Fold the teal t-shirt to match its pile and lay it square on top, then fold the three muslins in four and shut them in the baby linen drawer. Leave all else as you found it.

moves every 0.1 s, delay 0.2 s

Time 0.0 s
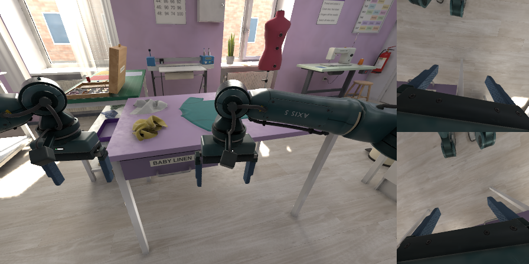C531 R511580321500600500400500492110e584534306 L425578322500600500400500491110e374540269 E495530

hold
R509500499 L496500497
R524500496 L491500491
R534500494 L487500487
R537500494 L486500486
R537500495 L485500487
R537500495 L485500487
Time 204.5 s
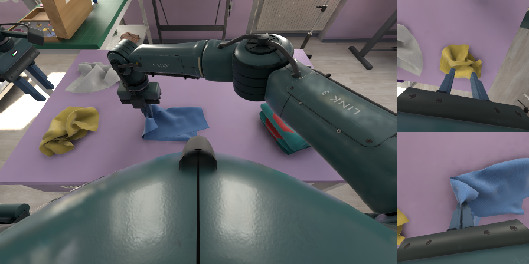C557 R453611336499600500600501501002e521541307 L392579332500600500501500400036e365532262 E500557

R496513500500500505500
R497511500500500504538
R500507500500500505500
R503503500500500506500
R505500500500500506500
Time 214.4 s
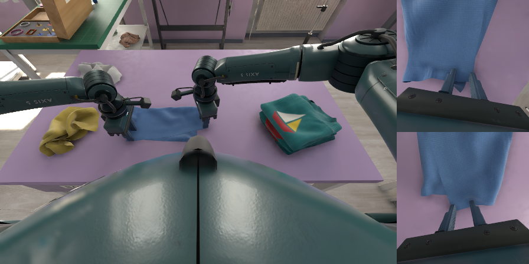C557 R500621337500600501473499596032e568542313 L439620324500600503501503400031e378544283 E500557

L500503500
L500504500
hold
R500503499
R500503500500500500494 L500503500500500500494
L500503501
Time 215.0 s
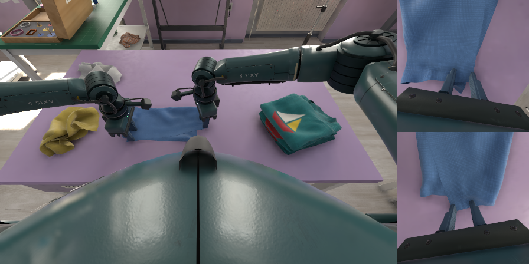C557 R500621337500600501473499596031e568543313 L439621324500600503500503400031e378544284 E500557

hold
hold
R500503501500500499495 L499503501500500500495
hold
hold
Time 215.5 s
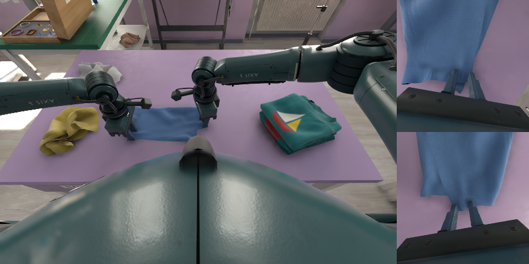C557 R500621337500600500473500596021e568543313 L439621325500600503500503400021e378544284 E500557

hold
R501503501500499500495 L499503501500500500495
R500503502
R500503502500500500500 L499503501
hold
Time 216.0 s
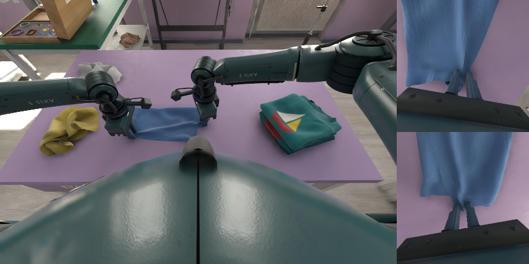C557 R500621337500600500472500596015e567543313 L439621325500600503500503400015e378544284 E500557

R501503501500500500492 L500503501500499500492
R500503502501500500492 L500503502500499500492
hold
R500504501500500500495 L499503501500500500495
hold
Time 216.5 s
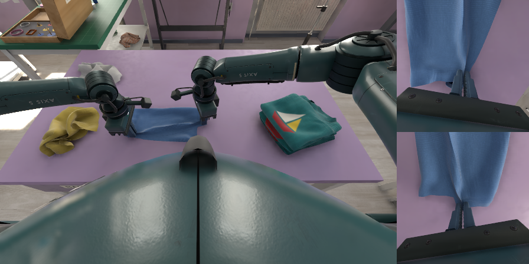C557 R500621337500600500472500596005e567543313 L439621325500600503501503400005e378545284 E500557

R501504501
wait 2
R501495501501501500500 L499495501
R501487502502502500500 L500486503501500500500
R501478503502502500500 L500478504502500500500
R501475502502501500500 L501475504502500500500
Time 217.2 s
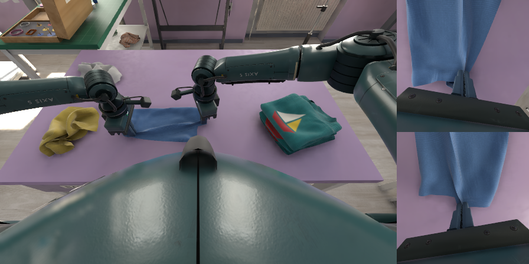C557 R500620338500600501473499596002e567542312 L439620325501600503501503400001e378544284 E500557

R502473503502502500500 L501474504502500500500
R502472503502502500500 L502472506502500500500
R502470504502502500500 L502470507502500500500
R503469505503502500500 L502469508503500500500
R504468506503502501500 L503468509503500500500
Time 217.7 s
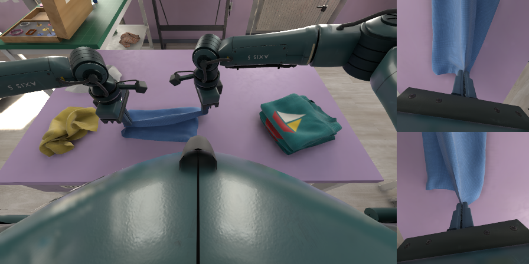C557 R501608339500600505476495597002e570535312 L440607328501600507501507400001e377540283 E500557

R505466507503502501500 L503468510503500501500
R505466507503503500500e505490498 L504467512503500501500e504485506
R506466508503503500500e505481497 L505466514503500500500e505484505
R507467510504503501500e505477496 L506466514503500500500
R507466511504503501500 L506467515504500500500
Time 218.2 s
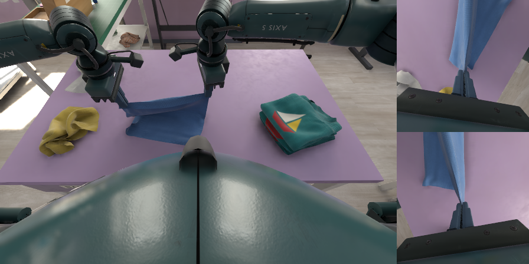C557 R503589342499599511480489597002e574527311 L441589333500599512501512401001e378533285 E500557

R507467511504503501500 L507468517504500500500
R509468512504503500500 L508469517504500500500
R510470513504503500500 L509470518504500500500
R510472514504503500500 L509471519504500500500
R511473515504503501500 L509473520504500500500
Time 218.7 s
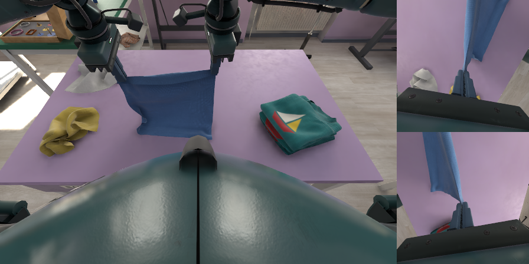C557 R507572348499598518485482597002e577518309 L445572342500598519501519402001e382527289 E500557

R511475515504503501500 L510475520504500500500
R512477515504503500500 L511478520504500500500
R512480515504503500500 L511480520504500500500
R512482516504502501500 L510482520504500501500
R512484516504502501500 L511484520504500501500
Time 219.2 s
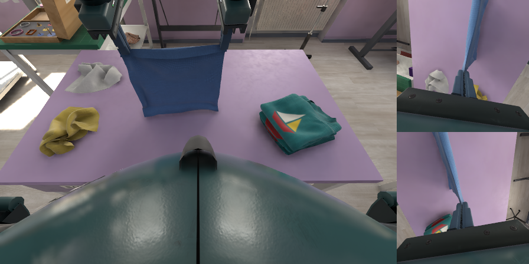C557 R513559356499597525490475596002e579512307 L450559352500597525501525403001e389521295 E500557

R512487515504503500500 L511487519504500500500
R512488515504503500500 L511489519503500500500
R511491514503503500500 L511491518503500500500
R511492514503502501500 L511492517503500500500
R511495513503502500500 L510494516503500500500
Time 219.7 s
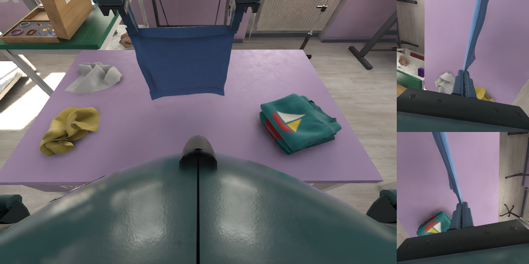C557 R519552364499595531495469595002e581510305 L456551362499595530501530405001e397518300 E500557

R510496512503502500500 L509496515503500500500
R510498511503502500500 L509498514503500500500
R509498511 L508498513503500500500
R509499510502502500500 L508499511
R507500508502502500500 L506500510502500500500
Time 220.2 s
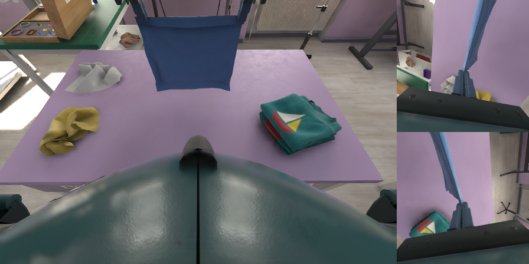C557 R524549370500593536498464593002e582510305 L461549370500594535501535406001e404516304 E500557

R505500505 L504500506
R502500502
L500500500
hold
hold
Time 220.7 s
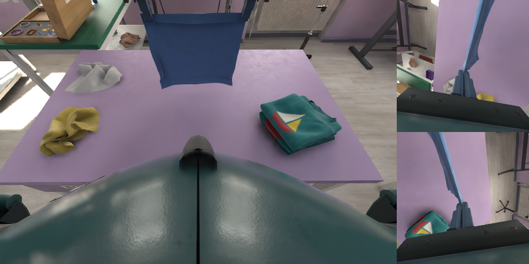C557 R527549373501593537500463593002e583510305 L464549373500593537500537407001e407516305 E500557

hold
hold
hold
hold
hold
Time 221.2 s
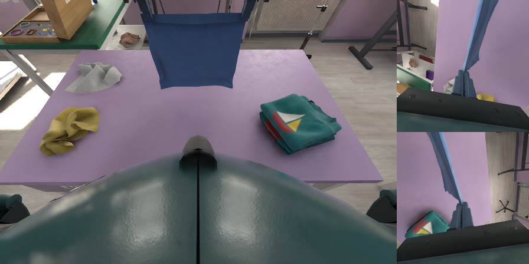C557 R527549373501593537500463593002e583510305 L464549373500593537500537407001e407516305 E500557

hold
hold
hold
hold
hold
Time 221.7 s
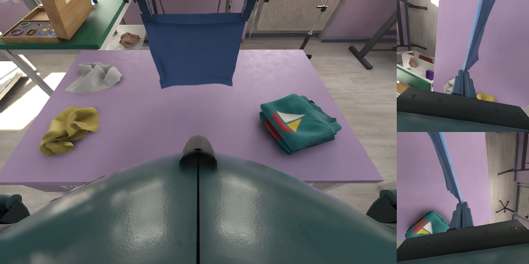C557 R527549373501593537500463593002e583510305 L464549373500593537500537407001e407516305 E500557

hold
hold
hold
R499509505 L501509506
R499517510 L501517511
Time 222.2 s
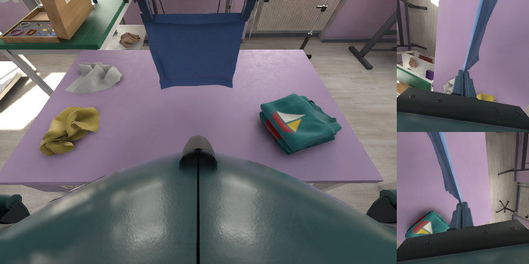C557 R527549373501593537500463593002e583510305 L464549373500593537500537407001e407516305 E500557

R499520510500499500500 L501521510
R499517504 L501518504
R499514497501499501500 L500514496
R500512492 L500512492
R500508491 L500508491e492500496
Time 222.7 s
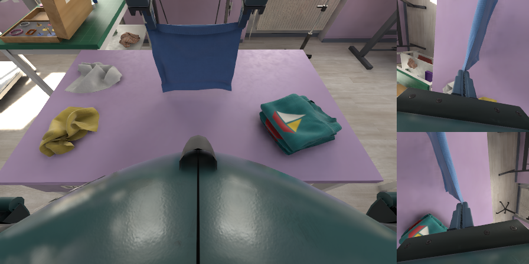C557 R526557376500593537499463593002e582514306 L464557376499593537500537407001e408519306 E500557

R500504491499500500500 L500504491
R500503490 L500502490499500500500
R500503489498500500500 L500503489
R500503488 L500504488498500500500
R500504487 L500504487
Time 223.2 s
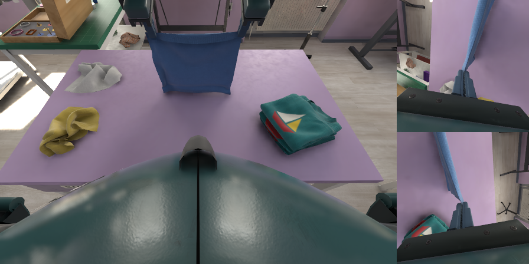C557 R526560371499593537499463593002e585515305 L464560371500593536500536407001e405520305 E500557

R500504486499500500500 L500505486498500500500
R500505486498501500500 L500505485
R500506484498500500500e506498496 L500506484498500500500
R500508483498500500500 L500507483
R500508482498500500500 L500508482498500500500
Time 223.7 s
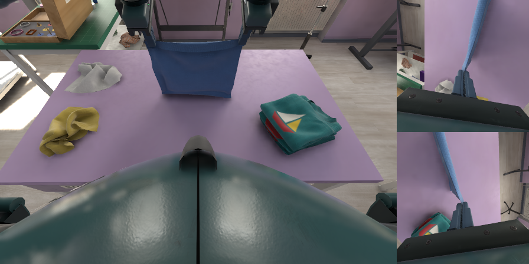C557 R526562364499594534500466594002e588516304 L464562364500594534500534406001e402521304 E500557

R500509481497500500500 L500508481498500500500
R500510480 L500509481498500500500
R500510479498500500500 L501510480498500500500
R500511479498500500500 L500511478498500500500
R500511479497500500500 L500512478497500500500
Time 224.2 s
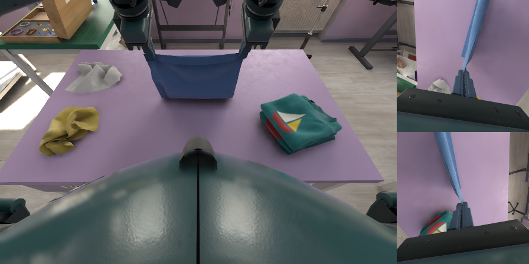C557 R526567354499595531499469595002e592516301 L464567354500595531500531405001e398522302 E500557

R500513478 L500513478
R500513478498501500500 L500513478498500500500
R500514477498501500500 L500513477498500500500
R500514478497500500500 L500514478497500500500
R500515478 L500515478
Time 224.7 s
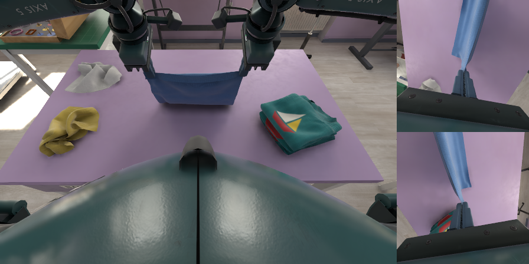C557 R526573343500596528500472596002e596518300 L464573343500596528500528404001e394525300 E500557

R500514478498500500500 L501514478498500500500
R500514478498500500500e503502498 L501514478498500500500
R500515479497500500500e504502498 L500514479497500500500
R500515480 L500515480
R500515480498500500500 L500515480498500500500
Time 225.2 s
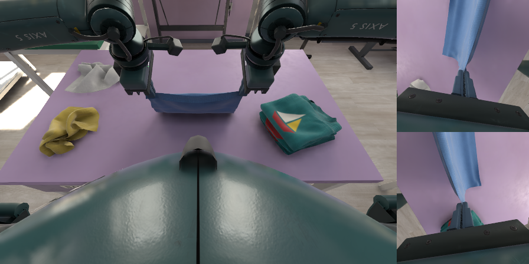C557 R527581331500597524499476597002e599521298 L464581331500597524501524403001e391528298 E500557

R500514481498500500500 L500514481498500500500e497504498
R500514482498500500500 L500513482498500500500e497502498
R500513483498500500500 L500513483498500500500
R500513484498500500500 L500513484498500500500
R500512485 L500512485
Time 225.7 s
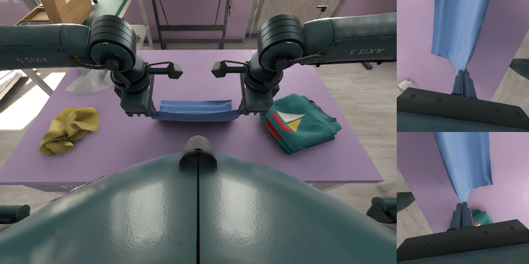C557 R527588321500598521499479598002e600523298 L464588321500598521500521402001e390531297 E500557

R500512486499500500500 L500512486499500500500
R500511487498500500500 L500510487499500500500
R500509489 L501509489498500500500
R500509490 L501509490
R500508491499500500500 L500508491
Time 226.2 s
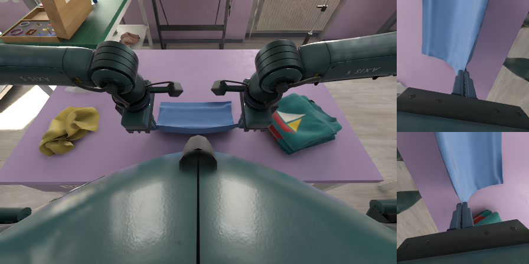C557 R527594314500598518499482598002e601526298 L464594314500598518501518402001e389534296 E500557

R500505494 L500505494
hold
hold
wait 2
R499500505499500500500 L500501504499500500500
R499501510498500500500 L500501509498500500500
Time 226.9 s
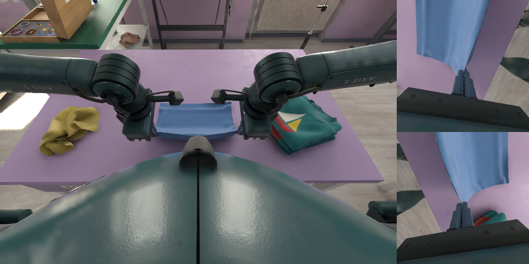C557 R527596311500599517499483599002e601528298 L464596311500598517501517402001e389536296 E500557

R500502513497500500500 L500502513497500500500
R501502514497500500500e499498501 L500502514496500500500
R500502516496500500500e496498503 L500502516496500500500
R500502518496500500500 L500502518496500500500
R500503521496501500500 L499504520496500500500
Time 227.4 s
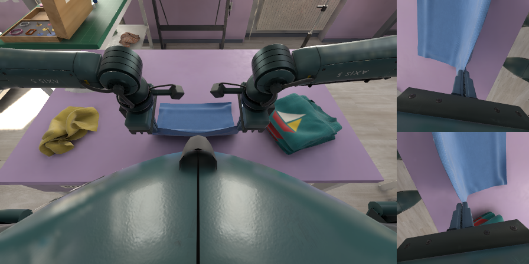C557 R527597315500599514499486599002e600528299 L464597315500599514501514401001e390536297 E500557

R500504521495500501500 L500504521495500500500
R500505523495500501500 L500504523495500500500
R500505524495500500500 L500505524495500500500
R500506523495500499500 L500506524495500500500
R500507523495500500500 L499507524494500499500
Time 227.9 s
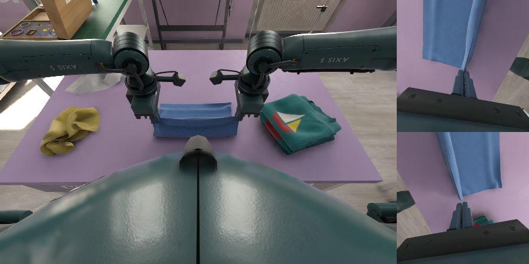C557 R526600326499600505499495600002e597530301 L464600326500600505501505400001e393537299 E500557

R501509523494500500500 L499509523494500499500
R501510522494500500500 L500510522495500500500
R500511521495500500500 L500511521495500500500
R500512519495500500500 L500512519495500500500
R500513517495500500500 L500513517495500500500
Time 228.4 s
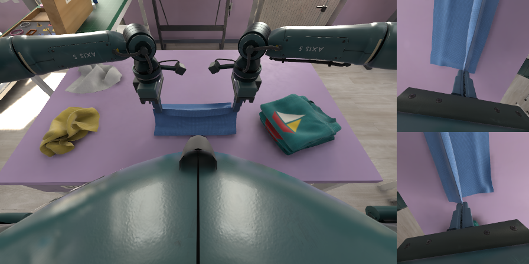C557 R527604338500600495499505600002e591533305 L464604338500600495501495400001e399540303 E500557

R500514515495500500500 L500513515496500500500
R500514513496500500500 L500514512496500500500
R500514510496500500500 L500515510496500500500
R500514508497500500500 L500515508496500500500
R500515506497500500500 L500514506496500500500
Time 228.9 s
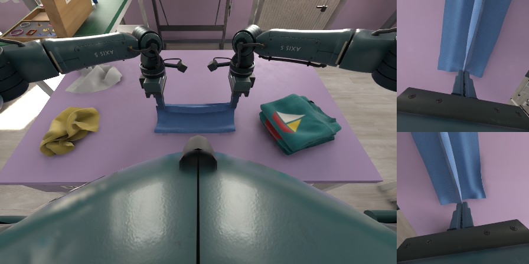C557 R526610346499599486499514599002e583538308 L464610346500599487501487401001e407544306 E500557

R500513505497500500500 L499513505497500500500
R500511503497500500500 L500511504498500500500
R500507502 L500507502
hold
hold
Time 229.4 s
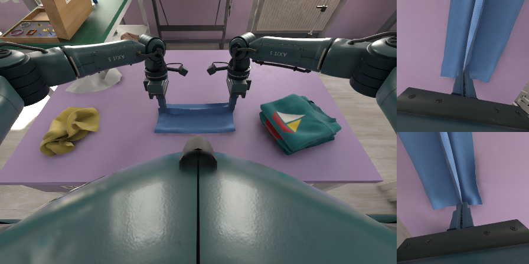C557 R526617350499598480499520598002e578543310 L464618350500598480501480402001e412548308 E500557

hold
R500500498504500499534 L500500498504500500534
R500501497509500499500 L500501497508500500500
R500501496511501499500 L500501496511500500500
R500501497511501500500 L500502497512500500500
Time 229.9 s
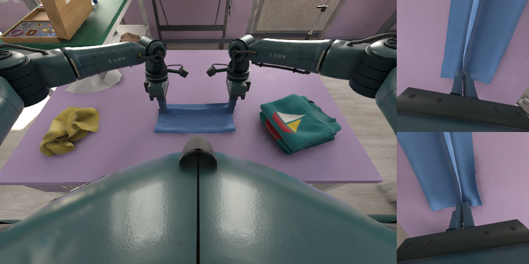C557 R526618350500599483499517599008e578543310 L464618349500599483500483401009e411548308 E500557

R500501498512500500500 L500502497512500500500
R500501500513500500500e513492495 L500502499512500500500
R500500505510500500500 L500500505510500500500
R500499510507500500500 L499500511507500500500e500496501
R500499514506500500500 L500499514506500500500
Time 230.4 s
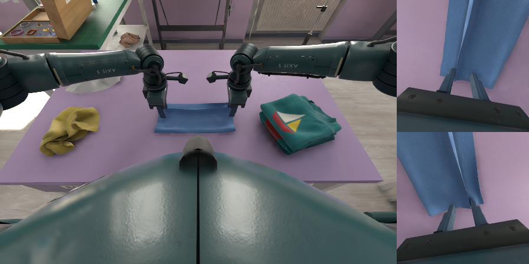C557 R526619349500600505500495600036e585540307 L464619348500600504500504400035e404546305 E500557

R500500514506500500500 L501499514506500500500
R500499514506500500500 L500499513506500500500
R500499514506500500500 L500499514506500500500
R500499514506500500500 L499499514506500500500
R500499514506500500500 L500499515506500500500
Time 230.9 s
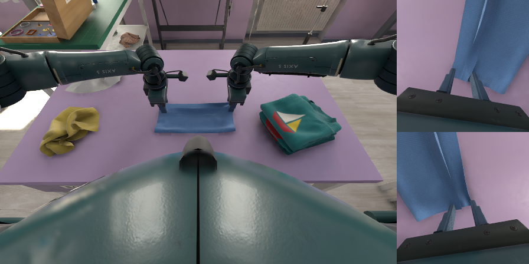C557 R526618356500599516500484599036e585539307 L464618355500599515501515401035e404545305 E500557

R500499514506500500500 L500499514506500500500
R500499514506500500500 L500499514506500500500
R500499513505500500500 L499499514506500500500
R500499514506500500500 L500499514506500500500
R500499514506500500500 L500499514506500500500
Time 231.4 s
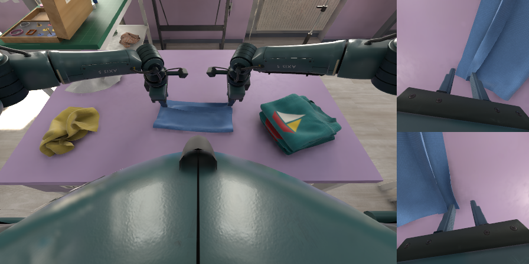C557 R526618363500597526500474597036e584539308 L464618363500597526501526403035e405545305 E500557

R500498513505500500516 L500498513505500500516
R500494510502502501500 L500494509502502501500
R500489505499504501500 L500489505500504501500
R500484503496507501500 L500485501498507502500
R499481501495508501500 L499482499497508502500
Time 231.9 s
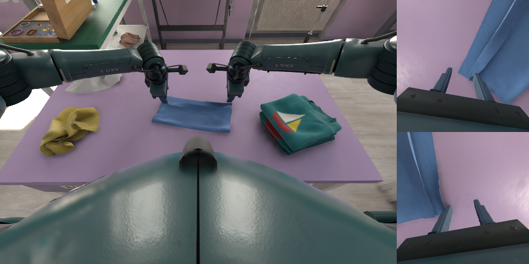C557 R526616369500595533502467595052e583540308 L464616369500595533498533405052e406545306 E500557

R498479501494509502500 L500479496496509502500
R497476499493510502500 L500476493496510502500
R497475497493511502500 L500475489496510503500
R496473496493511502500 L500474486496511503500
R495475495492511502500 L500474483495511503500
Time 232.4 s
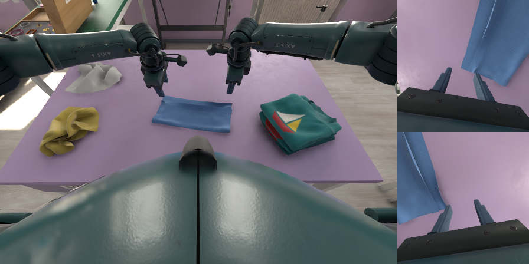C557 R525605370502597522518478596052e580536309 L464605367501596527483527405051e405540306 E500557

R493476494492511502500 L500475481495511502500
R493478493493511502500 L500478479495510502500
R493480492494510502500 L500481478496510503500
R493483492494509501500 L501484478496509503500
R493487493494508501500 L501486480496508502500
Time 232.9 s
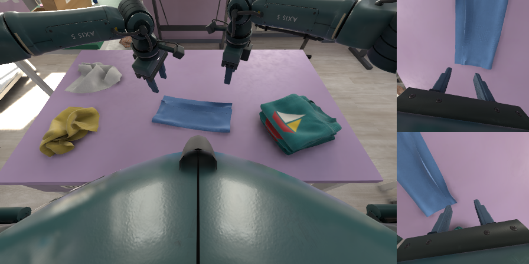C557 R523593367502600509537491592052e577530311 L464593357501598519464518409051e401533304 E500557

R493490494495508501500 L500490482496507501500
R494493494496506501500 L500492486497506501500
R496496496498503501500 L500496491499504501500
hold
hold
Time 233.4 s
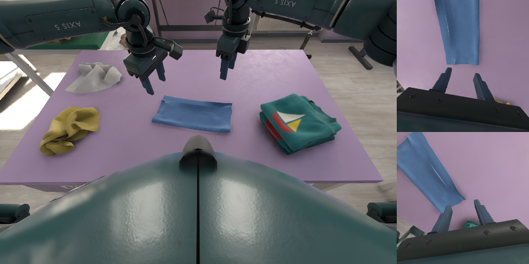C557 R519587363501600500549500587052e574528312 L464587348500599514451512414051e398530303 E500557

hold
hold
R501505497500499500460 L501505503499498500460
R501510493500497500460 L502510505498496500460
R501515490499495500461 L503514507497494499460
R501516488499493500500 L503516507498494499467
